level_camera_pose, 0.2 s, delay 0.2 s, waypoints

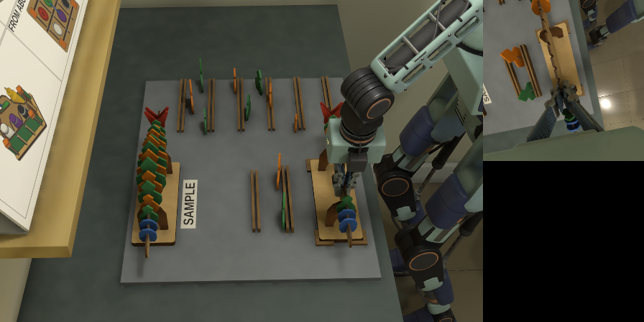R 190 981 877, -2 99 17, 100 2 2, 3. Base. Camera 1097, -1 72 70, 100 1 0
R548745469498599517600502502003 B500500500

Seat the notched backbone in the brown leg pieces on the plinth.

R548745470497599516600502502000
